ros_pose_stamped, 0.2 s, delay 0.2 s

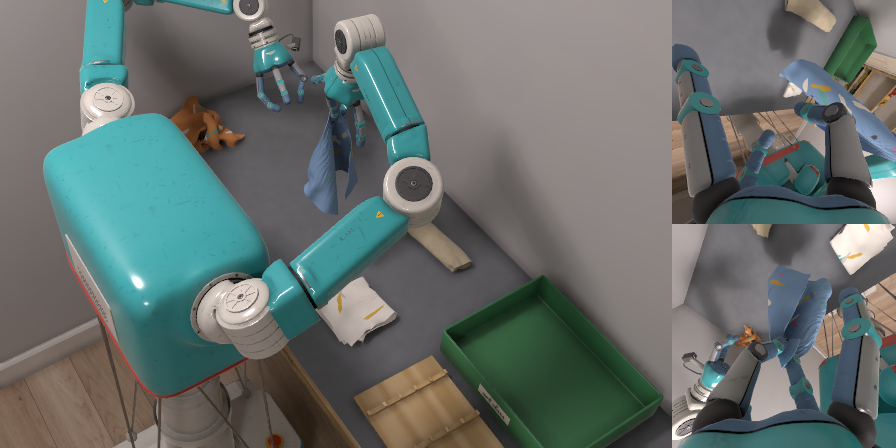R 416 50 408, -1 25 -97, -100 -1 1, 0, tips 0 -5 124, 76 0 122, 0 5 128, -85 0 118. L 419 243 290, 0 -65 -76, 92 -29 25, 36, tips 0 24 123, 95 0 110, 0 -24 123, -96 0 108. Base. Camera -270 -937 1484, 37 53 -76, 83 -55 2
right_pose: {position: {x: 0.4161, y: 0.0504, z: 0.4078}, orientation: {x: -0.706, y: 0.697, z: 0.092, w: 0.086}}
right_gripper: {position: 0.0000}
right_thumb: {thumb_x: 0.0000, thumb_y: -0.0047, thumb_z: 0.1245}
right_index: {index_x: 0.0756, index_y: 0.0000, index_z: 0.1217}
right_middle: {middle_x: 0.0000, middle_y: 0.0054, middle_z: 0.1275}
right_ring: {ring_x: -0.0846, ring_y: 0.0000, ring_z: 0.1178}
left_pose: {position: {x: 0.4190, y: 0.2432, z: 0.2898}, orientation: {x: 0.781, y: 0.521, z: -0.190, w: 0.288}}
left_gripper: {position: 0.0355}
left_thumb: {thumb_x: 0.0000, thumb_y: 0.0244, thumb_z: 0.1234}
left_index: {index_x: 0.0948, index_y: 0.0000, index_z: 0.1098}
left_middle: {middle_x: 0.0000, middle_y: -0.0245, middle_z: 0.1229}
left_ring: {ring_x: -0.0961, ring_y: 0.0000, ring_z: 0.1085}
base: {forward: 0.0000, left: 0.0000, turn_left: 0.000}

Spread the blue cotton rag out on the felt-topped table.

right_pose: {position: {x: 0.4158, y: 0.0505, z: 0.4081}, orientation: {x: -0.706, y: 0.697, z: 0.092, w: 0.085}}
right_gripper: {position: 0.0001}
right_thumb: {thumb_x: 0.0000, thumb_y: 0.0157, thumb_z: 0.1108}
right_index: {index_x: 0.0757, index_y: 0.0000, index_z: 0.1216}
right_middle: {middle_x: 0.0000, middle_y: -0.0289, middle_z: 0.1051}
right_ring: {ring_x: -0.0854, ring_y: 0.0000, ring_z: 0.1173}
left_pose: {position: {x: 0.4193, y: 0.2431, z: 0.2901}, orientation: {x: 0.781, y: 0.521, z: -0.190, w: 0.288}}
left_gripper: {position: 0.0359}
left_thumb: {thumb_x: 0.0000, thumb_y: 0.0250, thumb_z: 0.1232}
left_index: {index_x: 0.0969, index_y: 0.0000, index_z: 0.1078}
left_middle: {middle_x: 0.0000, middle_y: -0.0247, middle_z: 0.1229}
left_ring: {ring_x: -0.0967, ring_y: 0.0000, ring_z: 0.1089}
base: {forward: 0.0002, left: 0.0000, turn_left: 0.000}
